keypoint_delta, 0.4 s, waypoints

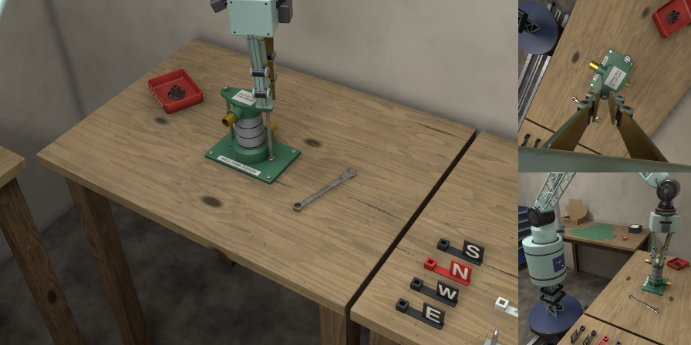R -51 812 1154, 0 100 0, 23 0 97, 22. Camera 997, -5 66 75, 100 8 0

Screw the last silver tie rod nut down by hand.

R500500500529500498470500501
